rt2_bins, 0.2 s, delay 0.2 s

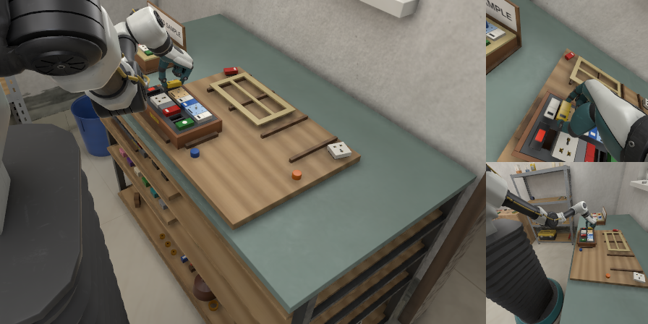R 601 -378 97, 9 17 -98, 30 -94 -14, 25, tips 14 19 124, 15 74 125, 6 45 63, -10 43 56, -22 42 50. Base. Camera -459 -249 743, 70 -24 -67, -28 -96 4

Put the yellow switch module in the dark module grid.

0 129 129 128 128 126 128 229 128 128 128 128 128 128 128 128 128 128 128 128 128 128 128 128 128 128
